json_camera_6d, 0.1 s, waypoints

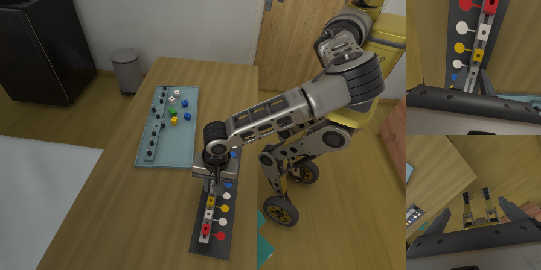R 283 -517 952, -1 68 73, 59 -59 56, 110. L 30 150 689, -1 68 73, -98 -15 13, 28. Base. Camera 641, 1 -68 -73
{"right": {"position": [0.283, -0.517, 0.952], "rotation": [-0.809, -0.436, 0.395, 0.588, -0.587, 0.556], "gripper": 0.110}, "left": {"position": [0.030, 0.150, 0.689], "rotation": [-0.202, 0.713, -0.672, -0.979, -0.155, 0.130], "gripper": 0.028}, "base": [0.000, 0.000, 0.000]}

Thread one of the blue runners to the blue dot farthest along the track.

{"right": {"position": [0.283, -0.517, 0.952], "rotation": [-0.809, -0.436, 0.395, 0.588, -0.587, 0.556], "gripper": 0.110}, "left": {"position": [0.030, 0.148, 0.686], "rotation": [-0.208, 0.712, -0.671, -0.978, -0.162, 0.131], "gripper": 0.028}, "base": [0.000, 0.000, 0.000]}
